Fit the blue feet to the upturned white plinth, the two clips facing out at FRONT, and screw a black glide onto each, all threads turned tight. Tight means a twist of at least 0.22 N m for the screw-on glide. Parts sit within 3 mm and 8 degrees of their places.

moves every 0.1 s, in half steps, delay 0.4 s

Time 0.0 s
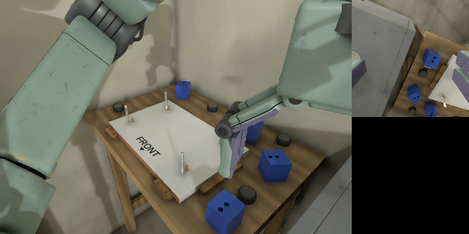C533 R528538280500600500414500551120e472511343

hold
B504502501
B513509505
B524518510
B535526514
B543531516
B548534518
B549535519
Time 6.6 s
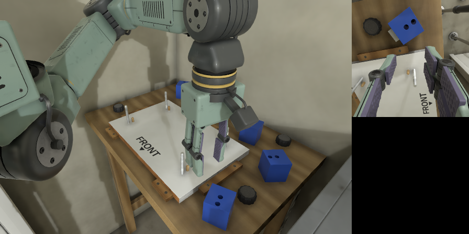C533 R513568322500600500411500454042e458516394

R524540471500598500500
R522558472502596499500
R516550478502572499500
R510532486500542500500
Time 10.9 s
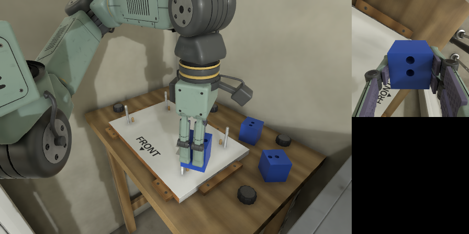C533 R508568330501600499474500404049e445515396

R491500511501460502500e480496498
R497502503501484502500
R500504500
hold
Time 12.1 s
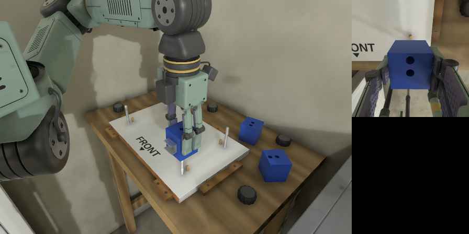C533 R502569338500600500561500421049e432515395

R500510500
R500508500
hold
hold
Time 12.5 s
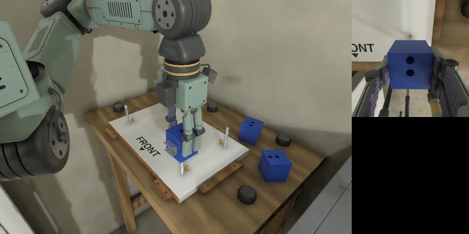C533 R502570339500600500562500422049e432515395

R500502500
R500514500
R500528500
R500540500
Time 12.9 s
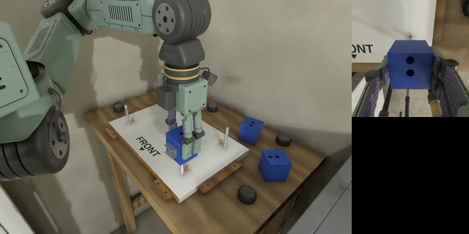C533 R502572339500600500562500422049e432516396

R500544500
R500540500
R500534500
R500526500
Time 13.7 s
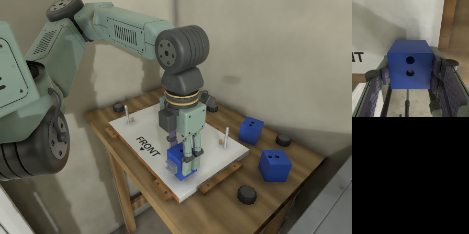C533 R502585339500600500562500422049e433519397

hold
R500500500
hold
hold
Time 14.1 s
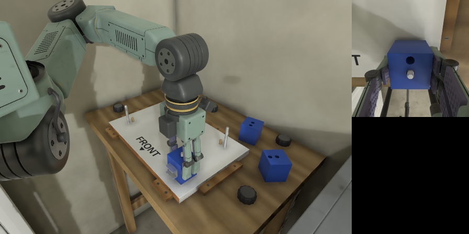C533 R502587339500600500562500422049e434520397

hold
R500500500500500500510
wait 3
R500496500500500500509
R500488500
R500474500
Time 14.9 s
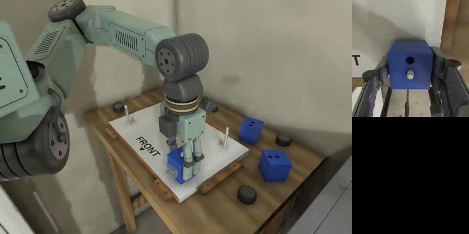C533 R502587339500600500562500422057e434520397

R503450501500502500500
R519440500500506500500
R551454502500518500500
R585476504498530501500
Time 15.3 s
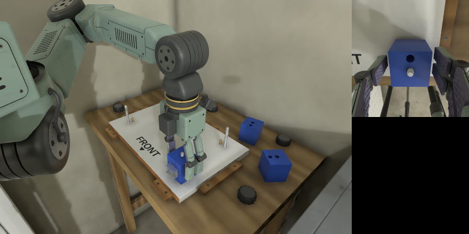C533 R502585338500600500562500422069e433520397

R616490506500538500500
R628498506500542500500e618520495
R635500506502546499500
R633506507501546497500
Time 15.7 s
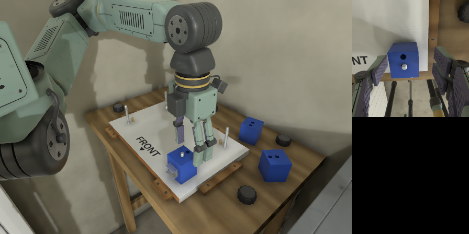C533 R509575339500600500554500416069e437516396

R628516506501544497500
R613524505501538497500
R575528503501524497500
R541524503501514497500
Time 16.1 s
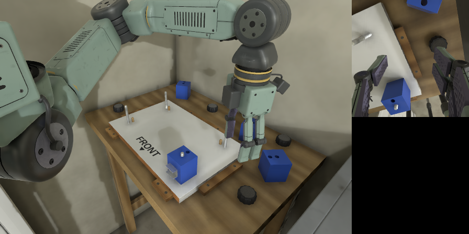C533 R537574340499600500526500403069e462519394

R516514503
R504506501499502498500
hold
hold
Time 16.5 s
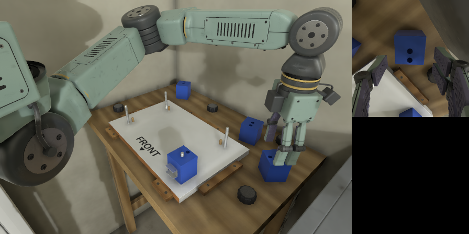C533 R557579341499600500502500400069e480524389

R500516500
R498532501499498498500
R498542501
R500544500
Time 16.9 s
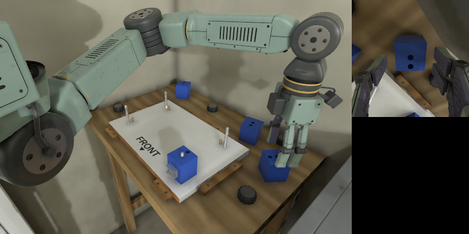C533 R558580341500600500501500400069e481525389

R502538499
R499524498500500500474
R500510500
R500504500
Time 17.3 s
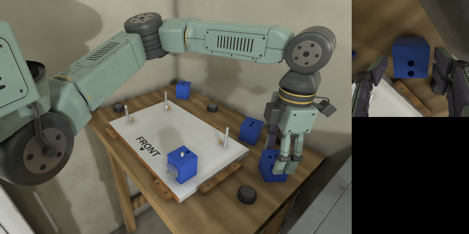C533 R558587341501600499502499400069e481528390

R500500500
hold
hold
hold
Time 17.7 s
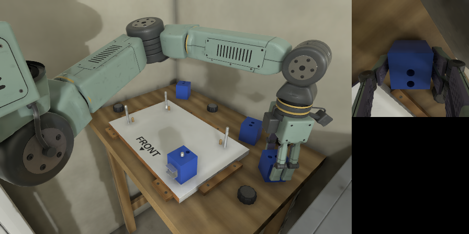C533 R558592341501600499502499400057e481530390

hold
R500490500500500500490
R498476501500502500500
R490450509502512499500
R475424521502526499500
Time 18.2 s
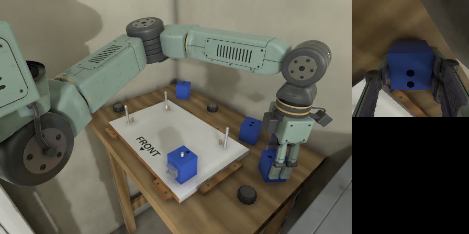C533 R558592341501600499502499400049e481531390

R445412545501554502500
R419416567501582502500e414498534
R407442577501594502500e401510537
R409464576501594502500e393494527
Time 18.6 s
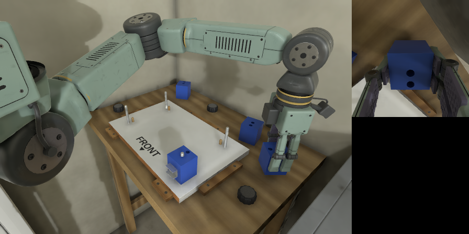C533 R557587342501600500498500400049e480528390

R434484555501570502500e421494515
R465496528501538502500e461506509
R485506513501518502500e485510505
R497506505e496502501
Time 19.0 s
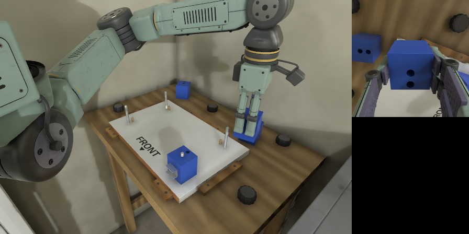C533 R539569357501600500440501420049e463526396

R500504500
hold
R500500500
hold
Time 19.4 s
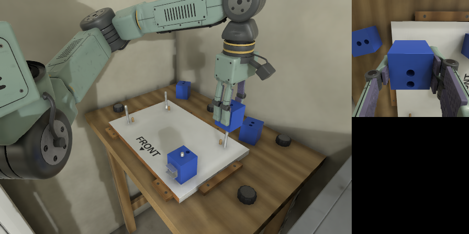C533 R532568363501600500421500438049e451526399

hold
R500502500
R500506500
R500510500
R500510500
R500510500
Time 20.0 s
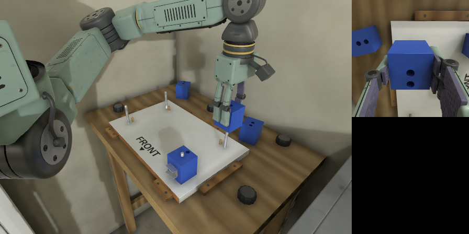C533 R532569363501600500421501438049e451526399

R500508500
hold
hold
R500502500
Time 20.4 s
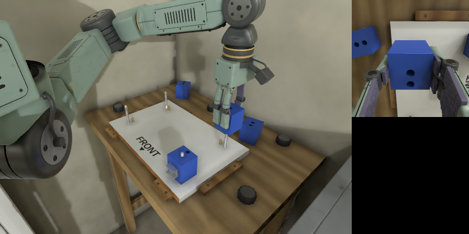C533 R533571363501600500421500438049e451527399

R500514500
R500530500
R500540500
R499544498
R498542501
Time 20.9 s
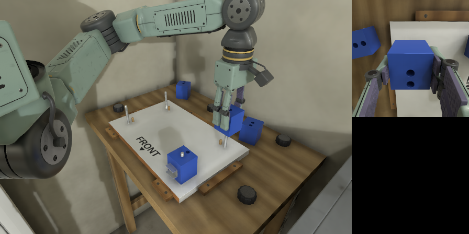C533 R533572363501600500421501438049e451528399

R498536501
R500526500
R500518500
R500512500
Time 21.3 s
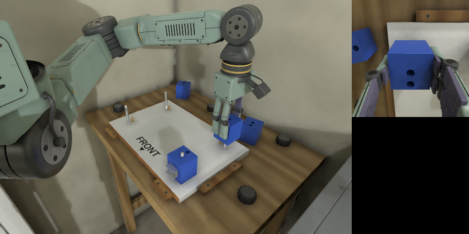C533 R533580362501600500421500438049e451531400

R500510500
hold
hold
R500500500
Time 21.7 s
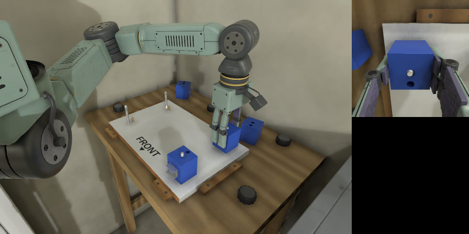C533 R532586363501600500421500438049e451534401

hold
hold
hold
R500500500500500500510
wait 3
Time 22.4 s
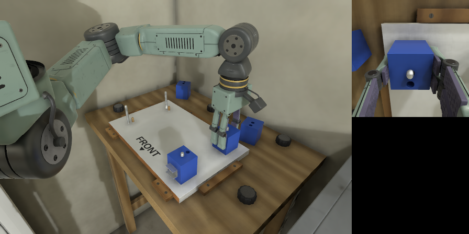C533 R532587363501600500421500438049e451535401

R500498500500500500508
R500492500
R500478500
R500454500
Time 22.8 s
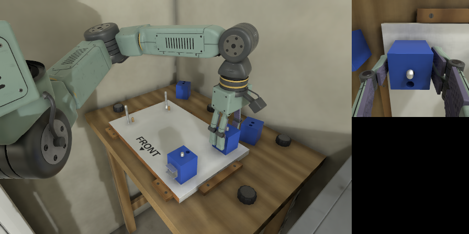C533 R532587363501600500421500438059e451535401

R505438503500508500500
R516438510500526500500
R529450518501548502500e522472491
R543472528501574502500e530478490
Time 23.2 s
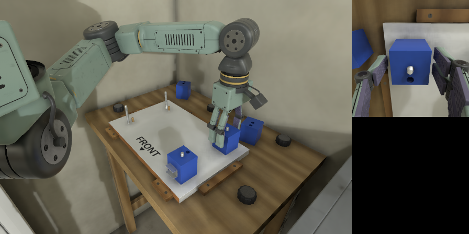C533 R532584363501600500421500438068e451534401

R554490535500592500500e539496491
R558502536500600500500e544504492
R556516536502598499500e539500491
R554534535501594497500e536516494
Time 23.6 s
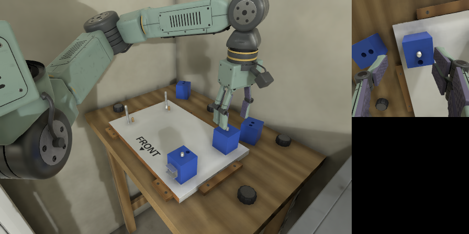C533 R537572365500600500408500461068e453528399

R546544531501580497500
R530538520502552499500
R516524510502528499500
hold
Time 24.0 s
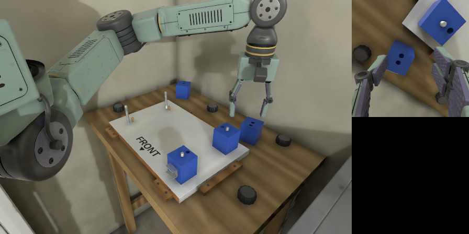C533 R549573373500600500405500531068e462527397

hold
hold
R500516500
R501534502
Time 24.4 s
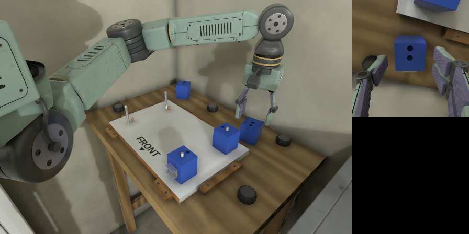C533 R554580377500600500421500561068e467532397

R501546502
R500544500
R499536498
R499524498500502500475
